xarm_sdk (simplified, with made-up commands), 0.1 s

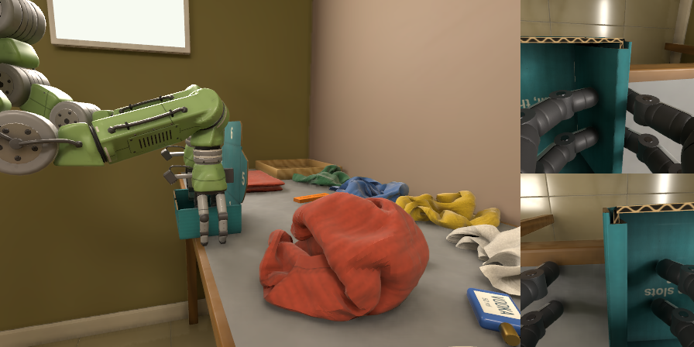R 515 -100 16, 1 3 -100, 1 100 3, 77, tips 19 -46 147, 18 48 146, -18 46 146, -18 -47 147. L 509 110 52, 0 30 -95, -1 95 30, 14, tips 18 15 145, 18 -15 144, -18 -15 144, -18 15 145. Base. Camera 427 -741 241, 30 94 -16, 95 -30 0
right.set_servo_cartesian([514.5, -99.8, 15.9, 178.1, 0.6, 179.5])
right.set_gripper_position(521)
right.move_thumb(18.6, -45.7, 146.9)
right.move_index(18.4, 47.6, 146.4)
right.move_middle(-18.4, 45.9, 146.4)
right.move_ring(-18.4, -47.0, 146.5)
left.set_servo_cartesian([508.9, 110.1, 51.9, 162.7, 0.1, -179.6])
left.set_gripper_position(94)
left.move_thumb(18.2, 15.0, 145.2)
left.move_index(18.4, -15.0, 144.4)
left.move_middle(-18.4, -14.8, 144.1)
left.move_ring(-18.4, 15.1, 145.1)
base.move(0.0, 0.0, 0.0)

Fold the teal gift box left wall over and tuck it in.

right.set_servo_cartesian([511.2, -101.9, 4.0, 179.1, 0.1, 179.4])
right.set_gripper_position(418)
right.move_thumb(18.6, -45.6, 147.0)
right.move_index(18.4, 40.1, 147.5)
right.move_middle(-18.4, 45.4, 146.5)
right.move_ring(-18.4, -45.9, 147.5)
left.set_servo_cartesian([509.5, 111.3, 50.3, 162.0, 0.0, -179.6])
left.set_gripper_position(1)
left.move_thumb(18.2, 1.2, 139.1)
left.move_index(18.4, 2.8, 136.8)
left.move_middle(-18.4, 4.2, 135.9)
left.move_ring(-18.4, -5.8, 135.2)
